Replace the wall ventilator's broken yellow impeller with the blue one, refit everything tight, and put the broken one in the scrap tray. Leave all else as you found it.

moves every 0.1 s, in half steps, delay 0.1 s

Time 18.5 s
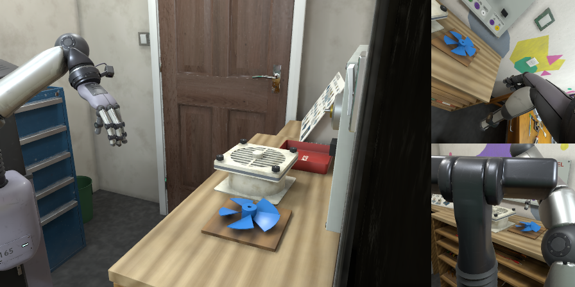C519 R436557427500600500574500433081t513490603i518589604m503590605r489590602e365557414

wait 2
Ri501500500r500491501
Rm501500500r500464495
Ri502500500m502500500r502446473
Rr502455456
Rr502478460
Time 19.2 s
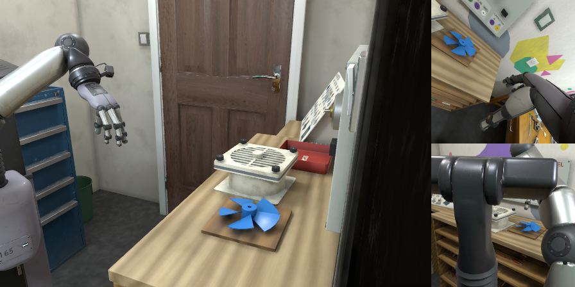C519 R436557427500600500574500433081t513490603i519589604m505590605r490544589e365557414

Rr501496477
hold
Rr500501497
R500496500
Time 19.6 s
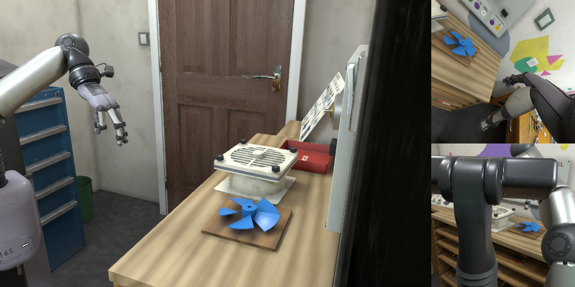C519 R436557427500600500574500433081t513489603i520589604m505590605r492533557e365557414

R500490500r500500499e500490500
R500480500e500480500
R500470500e499468498
R499460502e499460498
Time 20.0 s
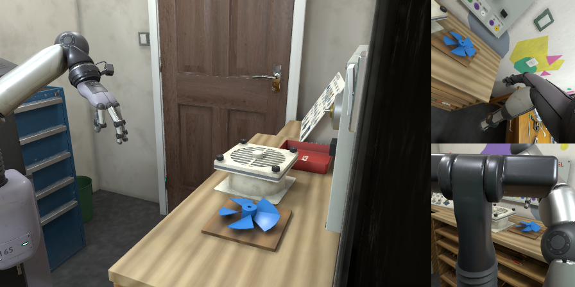C519 R436554427500600500574500433081t513489603i520589604m505590605r492534555e365554414

R499450502e501454502
R499442502e504452509
R500440500e504452514
R500444500e502452509
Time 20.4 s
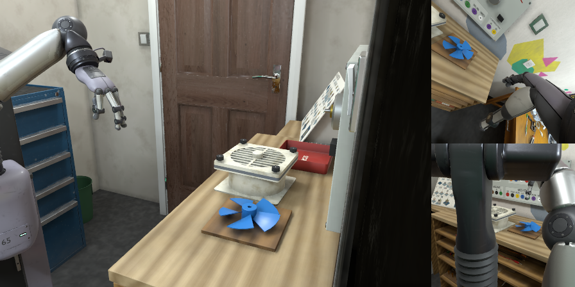C519 R436545427500600500574500433081t513489603i520589604m505590605r492534555e365546415

R500448500e501452502
R500450500e500450500
R500450500e500450500
R500448500e501450502
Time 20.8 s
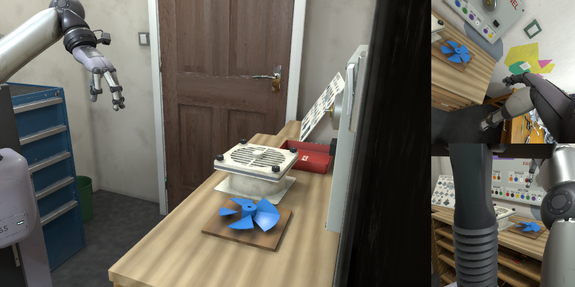C519 R436536427500600500574500433081t513489603i520589604m505590605r492534555e365537416

R500450500e500450500
R500452500e499450498
R500450500e500452500
R500450500e500452500
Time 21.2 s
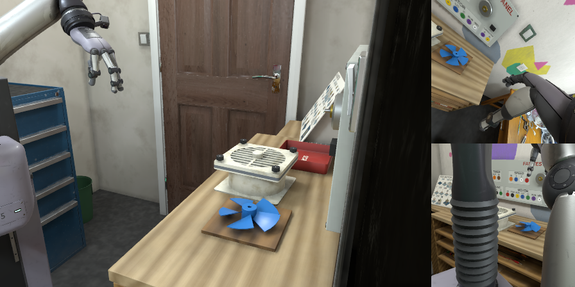C519 R436527427500600500574500433081t513489603i520589604m505590605r492534555e365528416

R499452502e501452498
R499450502e500452500
R500450500e500450500
R500450500e499450502
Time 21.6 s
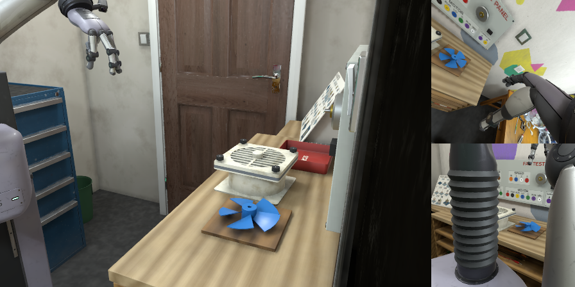C519 R436518427500600500574500433081t513489603i520589604m505590605r492534555e365519416

R500452500e499450498
R500452500e501450498
R500450500e501450498
R500448500e501450502
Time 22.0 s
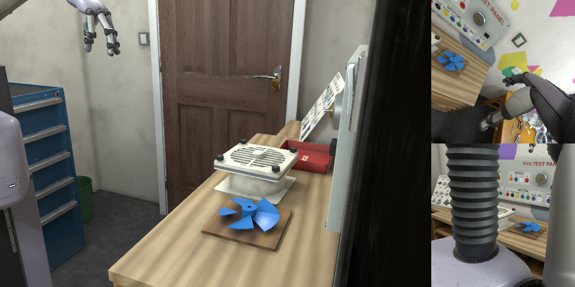C519 R436509427500600500574500433081t513489603i520589604m505590605r492534555e365510416

R499450502e500450500
R499452502e501450498
R500452500e501450498
R500450500e500450500
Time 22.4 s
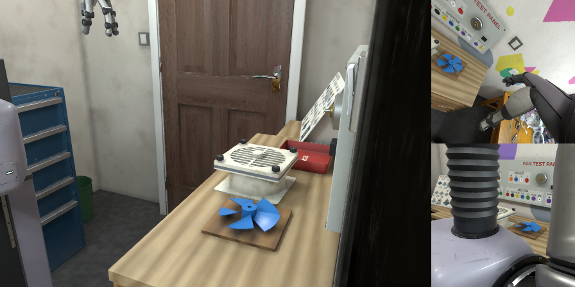C519 R436500427500600500574500433081t513489603i520589604m505590605r492534555e365501416

R500450500e500450500
R499456502e498450493
R500464500e494448484
R500474500e496462486
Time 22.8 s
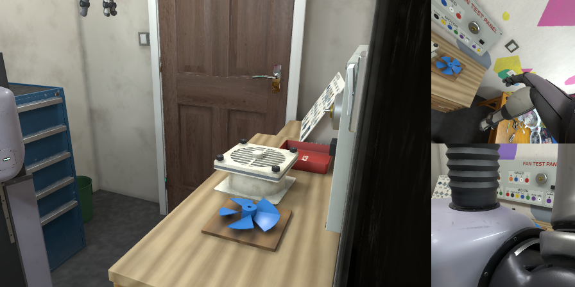C519 R436492427500600500574500433081t513489603i520589604m505590605r492534555e365492414

Re498478493
hold
hold
R511512489497512487500t500502501i500497501m500498500
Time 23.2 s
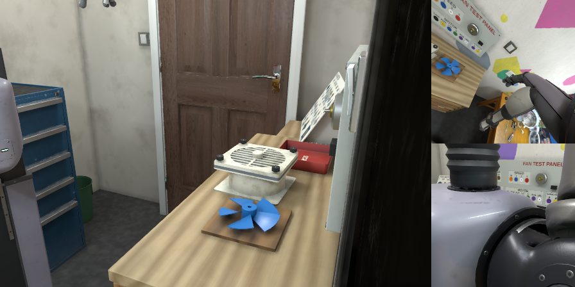C519 R436490427500600500574500433081t513489603i520589604m505590605r492534555e365490413

R523526475493524473500t500510501i500487501m500490500
R535544458488536455500t500511501i500486501m500488500
R540556447484540444500t500513501i500488500m500488500
R544564438481534433500t500509500i500500499m500493500
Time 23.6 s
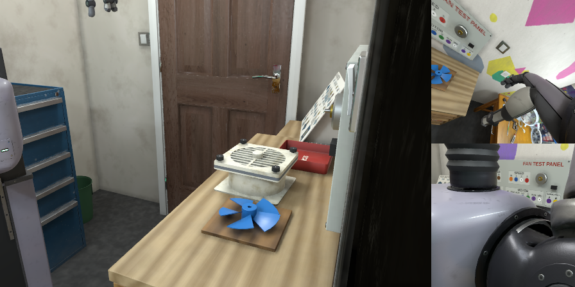C519 R441495422518598493561484422067t513499605i520576606m505580605r492534555e360488405

R544570431477524425500t500514500i500495500m500493499r500500499
R542574423469508425500t500502500i500497500m500497500r500501500
R536580415461494431500t500512499i500492500m500494499e472506444
R529584411454478448500t502529493i499484498m500484497r500500498
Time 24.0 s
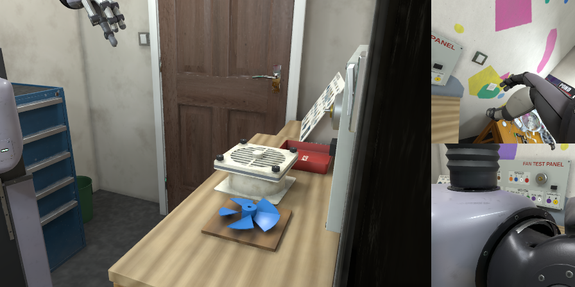C519 R451507408557578474535448422051t513509605i520572605m505573605r492534555e353487395

R524588407449468467500t500506499i500497500m500496500r500499500
R516590405445462489500t500490500i500504500m500503501
R508590405443460505500
R501590407445454520500r500500501
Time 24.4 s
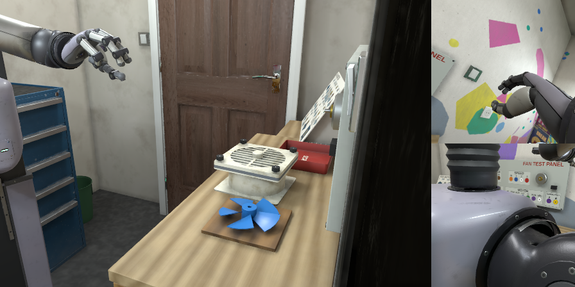C519 R455522390575556466535421449039t513516604i520568605m505568605r492533555e350492383

R493588413448446529500
R484586423455438533500
R476584435461432537500
R469584448470432541500
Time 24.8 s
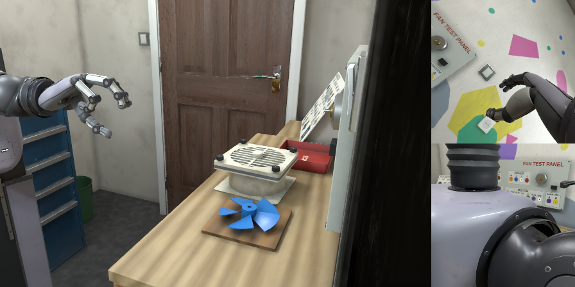C519 R454538375576560474559420491050t513508604i520570605m505570605r492533555e340501367

R461586454476434549500
R450590455484440558500
R441592452488450565500
R432590448493462569500
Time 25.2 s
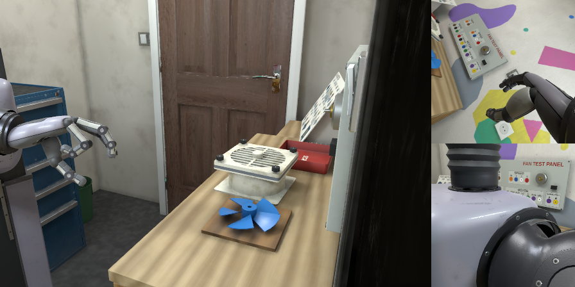C519 R446555366561579493577443528050t513508604i520570605m505570605r492533556e330514356

R426584446497470572500
R421576441499478570500
R421566441500484566500
R433550448501492554500
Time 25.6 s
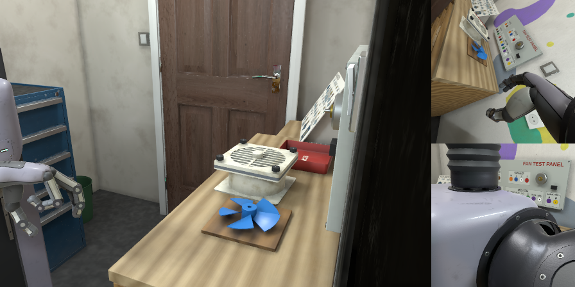C519 R432570356523597499588480544050t513508604i520570605m505570605r492533556e331516355

R452534464501496540500
R474516482500498523500
R489506495
hold
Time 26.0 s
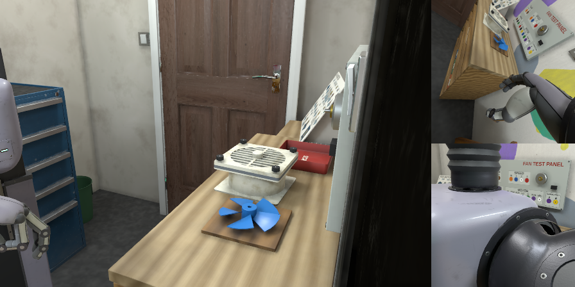C519 R423577349501600500589499546050t513508604i520570605m505570605r492533556e334516356

R499498502
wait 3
R501498504
R502498507
hold
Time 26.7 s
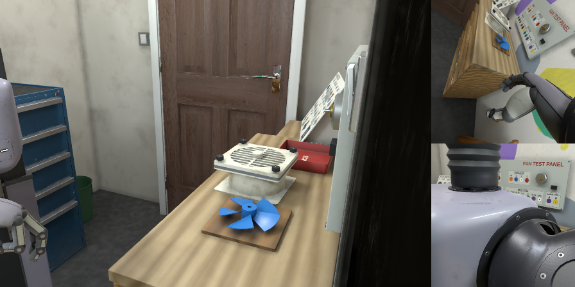C519 R422577349500600500589500546050t513508604i520570605m505570605r492533556e334515356

hold
hold
hold
B500502501
B500507503
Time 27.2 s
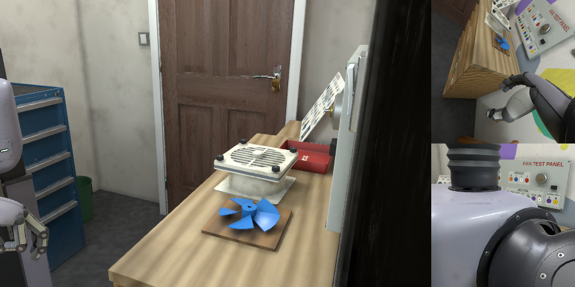C519 R423577350500600500589500546050t513508604i520570605m505570605r492533556e334515356

R501498502 B500515505
B500524508
B501532511
B501540514
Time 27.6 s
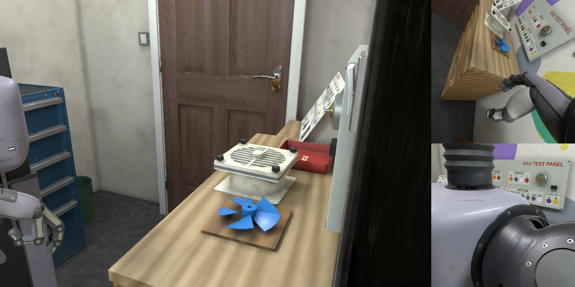C519 R430577357500600500588500548050t513508604i520570605m505570605r492533556e343515363

B500546516
B500552518
B500557520
B500561522
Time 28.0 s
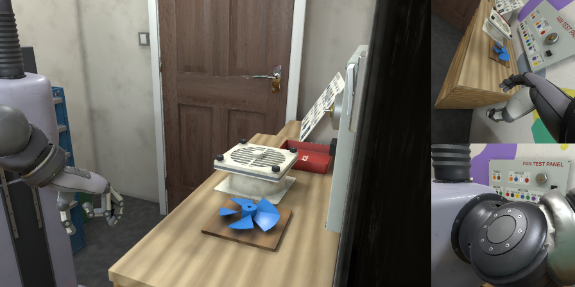C519 R449576377500600500585500552050t513508604i520570605m505570605r492533556e364515380

B500564523
B500567524
B500569524
B500570524
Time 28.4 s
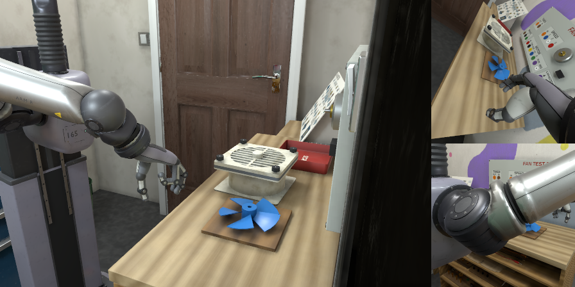C519 R474577407500600500581500558050t513508604i520570605m505570605r492533556e389515404

B500570525
B500568525
B500566523
B500563522
